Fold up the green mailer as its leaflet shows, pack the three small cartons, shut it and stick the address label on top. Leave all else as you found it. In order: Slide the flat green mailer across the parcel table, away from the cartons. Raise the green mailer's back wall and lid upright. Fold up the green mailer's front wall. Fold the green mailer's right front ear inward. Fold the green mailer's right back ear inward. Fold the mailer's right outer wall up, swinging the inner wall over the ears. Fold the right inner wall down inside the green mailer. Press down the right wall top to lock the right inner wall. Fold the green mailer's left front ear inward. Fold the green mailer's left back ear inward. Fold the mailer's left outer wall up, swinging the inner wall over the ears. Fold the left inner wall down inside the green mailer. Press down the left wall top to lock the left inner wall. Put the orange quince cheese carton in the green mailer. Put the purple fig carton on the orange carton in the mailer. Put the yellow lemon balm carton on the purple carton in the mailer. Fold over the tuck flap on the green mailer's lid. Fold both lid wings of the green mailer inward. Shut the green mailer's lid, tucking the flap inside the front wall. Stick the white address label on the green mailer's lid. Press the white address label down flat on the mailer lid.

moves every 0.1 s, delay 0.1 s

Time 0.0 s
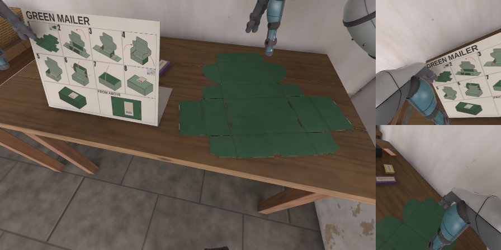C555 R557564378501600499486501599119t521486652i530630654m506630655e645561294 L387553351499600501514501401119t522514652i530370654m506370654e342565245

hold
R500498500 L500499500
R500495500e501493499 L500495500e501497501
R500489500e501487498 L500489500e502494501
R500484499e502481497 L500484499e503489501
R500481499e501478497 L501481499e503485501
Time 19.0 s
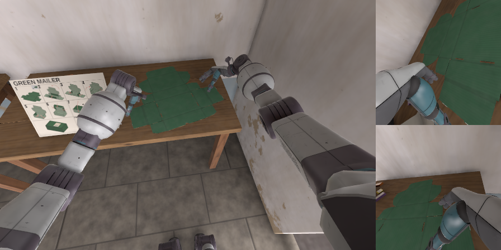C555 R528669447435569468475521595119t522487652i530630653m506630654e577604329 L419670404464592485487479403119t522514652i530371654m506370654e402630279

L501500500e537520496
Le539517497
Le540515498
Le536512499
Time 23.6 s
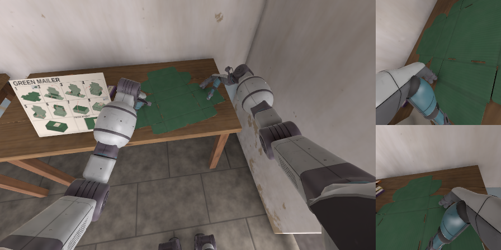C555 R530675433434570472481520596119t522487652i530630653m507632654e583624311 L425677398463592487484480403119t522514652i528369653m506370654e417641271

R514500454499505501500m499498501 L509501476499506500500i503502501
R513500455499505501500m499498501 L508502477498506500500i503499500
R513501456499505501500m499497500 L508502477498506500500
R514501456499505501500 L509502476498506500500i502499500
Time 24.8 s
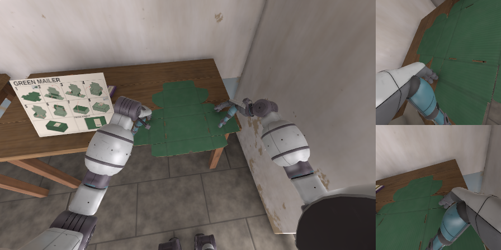C555 R544675385429569487501520598119t522487652i530630653m506630655e609642255 L434676373461592496463480409119t522514652i530368653m506370654e410647250

R506501485499502501500 L503502491i501504501
R503500493m499499500 L500501495
R502495501499500500500 L497496500
R504489506 L494490504i501503501
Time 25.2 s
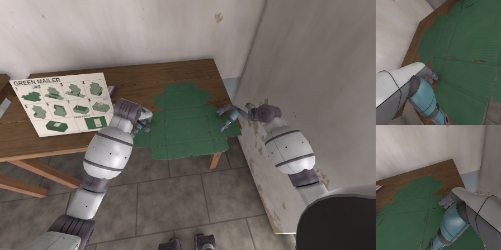C555 R546675381429569488503520598119t522487652i530630653m506630655e611642251 L435676371461592496461480410119t522514652i531371653m506370654e409648248

R507478511 L502482503501502502500i500501501
R510470515 L517478498505504504500i499499500
R510471523502501501500 L535484491509506506500i499498500
R508481532505502502500 L547495488512508508500
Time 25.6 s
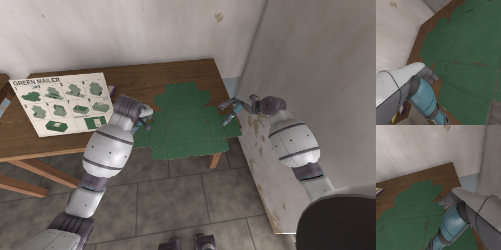C555 R549664387429569489503519598119t522487652i530630653m506630655e614639257 L441668371457590504458483411119t522514652i531371654m506370654e410648248

R504492539506502502500 L554504487513509509500
R502497542507503502500 L555507487514510509500
R501499543508504502500 L555506487514510509500
R501501542509504503500 L554507486514510509500
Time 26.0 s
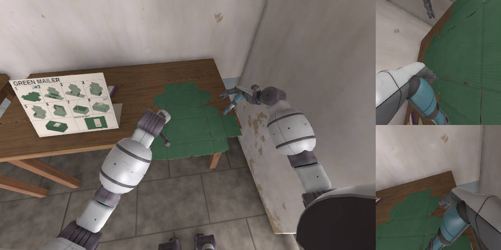C555 R550662404426567497506511599119t522487652i530630653m506630655e608639267 L462670367448581526448494415119t522514652i530372654m506370654e416652240

R501501542509503503500 L554506487515510509500
R501501543508504502500 L554507487515510509500
R501501543508504502500 L552509487514510509500
R501502543509504502500 L550510488513509509500
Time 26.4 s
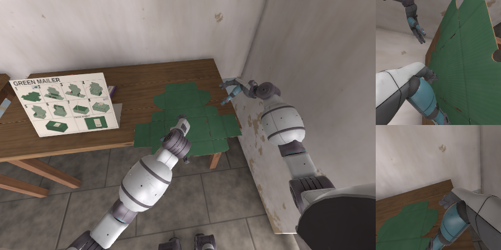C555 R551662422424564508510500600119t522487652i530630653m506630655e601638279 L484672363443566549437503423119t522514652i530372654m506370654e424655233

R501502542509504503500 L537514491510507507500e512504491
R500502542508504502500 L521518495506504503500e505502494
R500501543508504502500 L506520499502502501500
R500501544508504502500 L501520500
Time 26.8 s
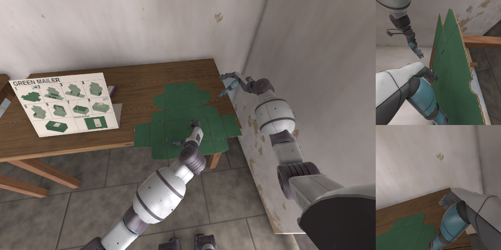C555 R551662440422560518514489598119t522487652i530630653m506630655e592635291 L494678360443557558432506427119t522514652i530372654m506370654e428656230

R500502543508504502500 L500515500
R501503542508504502500 L499508499
R500502532507503502500
R500502517
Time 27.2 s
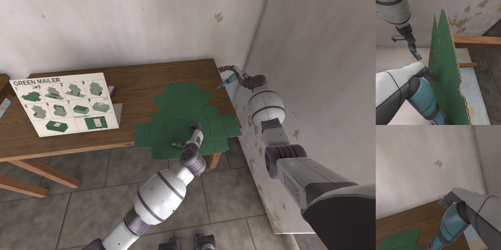C555 R551662456420554527518479596119t522487652i530630653m506630655e582629305 L495681360443557559432506427119t518514652i528372654m506370654e428656229

Lt504500500i502497499
Lt505500500
Lt506500500i503497499
R499504501 L499504500504500501500
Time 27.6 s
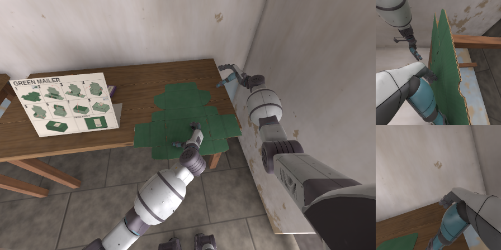C555 R551662457421554528519478596119t522487652i530630653m506630655e582629306 L494681360443557559432506427119t518514651i528371654m506370654e428656229

R498511502 L499506499511500501500t507500501i504497499
R497515502 L499507497515500502500t507500501
R497516502 L498507497517500502500t509499501
R496515502 L498507498517500502500i503496499
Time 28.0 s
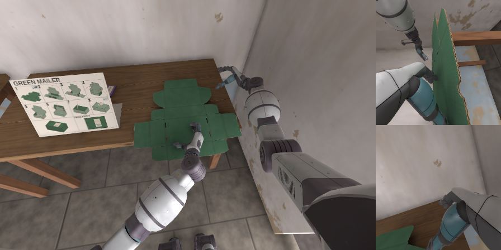C555 R550667458421554528519478596119t522487652i530630653m506630655e579628307 L495681360441545568432517429119t519514652i530372654m506370654e429657223

R496516502 L498508499516500502500t509500500
R497516503 L499507500512500502500
R497516503 L499506501t509500500i503497499
R486513501 Lt510500500
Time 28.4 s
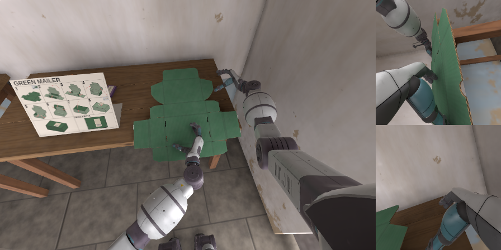C555 R549673459421554528519478596119t522487652i530630653m506630655e576627310 L495681359440531574431527433119t520514651i529370653m506370654e429657220

R470507498 Li504498499
R459502496 Lt510499500
R456501495 Lt511498501
R455501496 Lt512497501i504499500
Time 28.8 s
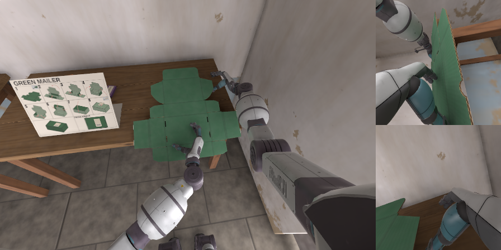C555 R535675457421554528519478596119t522487652i530630653m506630655e570631307 L495681359440531574431527433119t520514651i529368652m506370654e429657220

R456501496 Lt512496501
R467490495500498500500 L499503503496500498500t512496501i504500501
R483471493500496500500 L499502504490500498500t512496501i505501501e500500503
R497456490500495500500t500499500m500501500 L499501505486500497500e502500507
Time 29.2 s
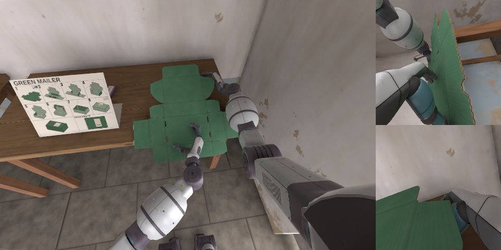C555 R521669454420554527517478596119t522487652i530630653m506630655e567634303 L495681359441536573431524432119t523512651i528368653m506370654e429657220

R501456485500495500500 L500501506483500498500t510497500i506502501e503499511
R502460480499495500500 L499503506481499498500t507498500i506502501e504500514
R501460477500495500500 L499503506481499498500t504498500e504499519
R502466471499494500500 L498505505484499499500t500499500i508501500e503500517
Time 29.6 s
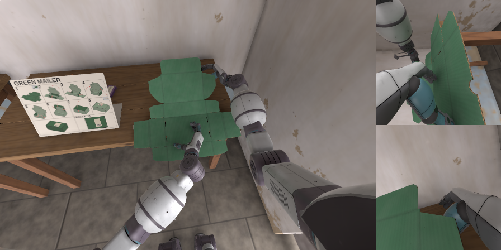C555 R521652446419555521511478597119t521486652i530630653m506631655e575637298 L495680360443552564431512429119t528511652i527370653m506370654e429657225

R502470466500494501500 Lt499499500
R503478461500494501500 Lt498498500i509501500
R503486457500495500500 L498507501
R504493455500495500500 Lt499498500i510502501
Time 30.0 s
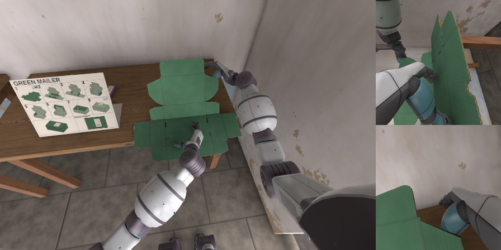C555 R522642430418555515503478597119t521486652i530630653m506631655e583641286 L495680360443557560432509427119t524511651i529369652m506370654e430657227

R504500454500496500500 Lt497498500i509503501
R505508454499497501500 Lt503499500i508505502
R505513455 Lt499498500i507507502
R505516455t499498499 Lt506499501i505510503
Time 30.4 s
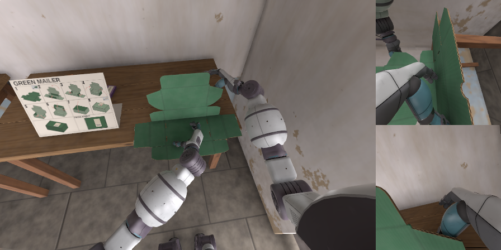C555 R524644411417555512500478598119t522488652i530630653m506631655e590646270 L494680361443557559432508427119t519510651i532370653m506370654e430657227

R505517455 Lt501498501i504511503
R505519458 Lt507499501i503513504
R505522463t499497499 Li503514504
R504518474 Lt502498500i503515504
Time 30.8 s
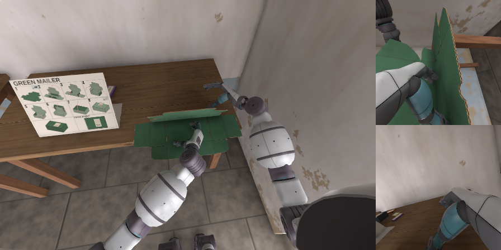C555 R526651393417554512500478598119t522488652i530630653m506631655e594650252 L495680361443557560432508427119t518510651i532372654m506370654e430657227

R502510487 Lt506499500i502515503
R499497508 Lt507499500i502514503
R496486529t499497499 Lt507499501i502513503
R495478545t499498499
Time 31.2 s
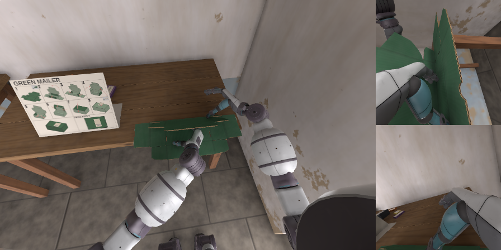C555 R526651395417554512500478598119t522485652i530630653m506631655e594650254 L495680361444557560431508428115t519509651i531377655m506370654e430657227

R496478550 Lt503508498i499507502m500505501
R500482550 Lt502498500i499513503m500511501
R503485550 Lt503484502i499522503m500515501
R514488546t500500499 Lt504482503i500520503
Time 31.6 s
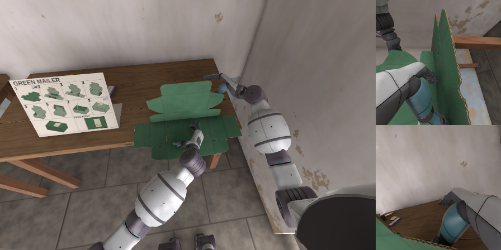C555 R525643414416554511499479598119t521485651i530630653m506631655e591644274 L495680360443557560431507428108t518510651i528383657m506380655e430657227

R527490539501502499500t500501500 Lt504477504i501512501m500503500
R542493528 Lt503482504i502501500m500496500
R551492518t501500501 Lt504492502i503517496m500510498
R556492511t501501501 Lt504502500i503514497m500509499
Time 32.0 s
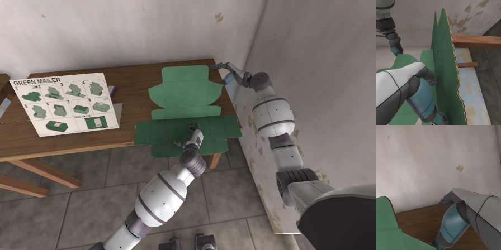C555 R540639427417554512500478598119t521485651i530630653m506631655e596638284 L495680360443557559432507427094t517500654i526388657m506383655e430657227

R556492509 Lt504509498i504510497m500507499
R542495507 Lt503509498i503502499
R520498504 Lt503509498i503500500m500498500
R503500501 Lt503506500i503476500m500480500
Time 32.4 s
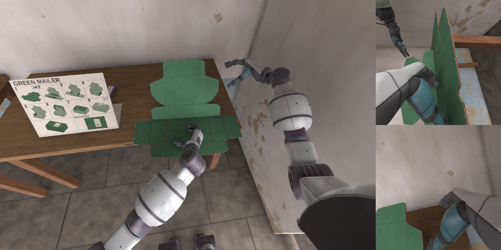C555 R557637429417554513501478598119t522487652i530630653m506631655e602634286 L494680361443556560432507427091t518505652i527396654m506391654e430657227

L498505499t504506500
Li503477499m500484500
Lt505504500
R501511511500502501500 Lm500498500
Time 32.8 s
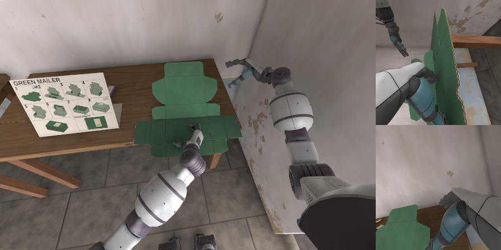C555 R557637429417555513501478598119t522487652i530630653m506631655e602634286 L495681360443557559431506427117t517510652i528372654m506371655e430657227

R502526526500506501500
R503538538499508500500
R503542542499509499500
R501541542500509499500
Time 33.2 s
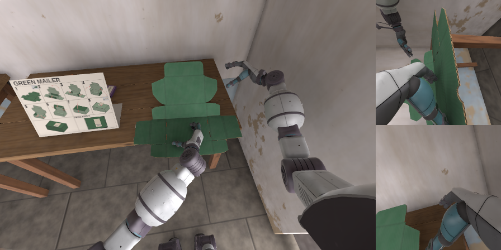C555 R559649442418554520509479597119t522487652i530630653m506631655e595632294 L495681360443557559432506427119t517511652i528372654m506370654e430657227

R496543538500509500500 Lt504502500
R482538530500508499500
R466532518500507499500
R452520507
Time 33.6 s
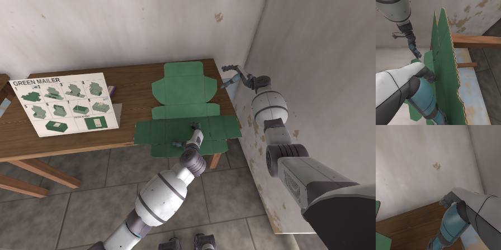C555 R552664455420554528519478596119t522487652i530630653m506631655e582630303 L495681360443557559431506427119t517511652i528372654m506370654e430657227

R446511499 Lt504502500
R445503497
R445502496 Li502499500
R458491493500499500500
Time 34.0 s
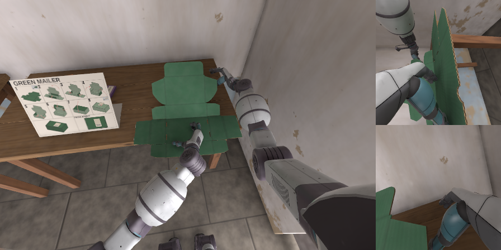C555 R531666454421554529520478595119t522487652i530630653m506631655e572634301 L495681360443557559432506427119t517511652i528372654m506370654e430657227

R478474487500497500500
R497462482500496500500
R502461477500495500500
R501465472500495500500
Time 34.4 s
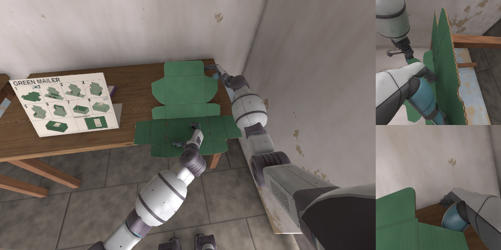C555 R525653448420554526516478596119t522487652i530630653m506631655e575638296 L494681361443557559432506427119t517511652i528372654m506370654e430657227

R499471467500494500500
R500480462500494500500
R501488458499494501500
R502499456499495501500
